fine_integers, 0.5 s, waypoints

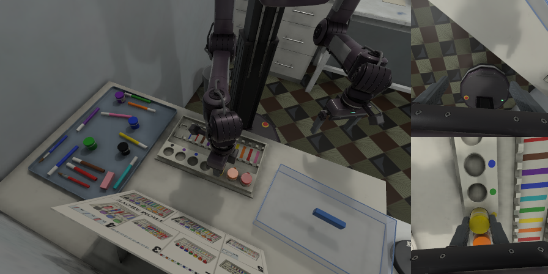R 503 -294 49, 0 0 -100, -85 52 0, 33. L 433 95 98, 0 0 -100, 0 -100 0, 110. Base. Camera 813 -396 670, -57 10 -82, 14 99 2
50349,-29366,4860,-15364,27347,32,3340,43316,9476,9826,-31405,-2,31,11000,0,0,0

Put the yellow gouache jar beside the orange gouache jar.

50368,-29284,3901,-15358,27340,20,4540,43322,9444,9820,-31395,-1,33,11000,-8,-28,-2
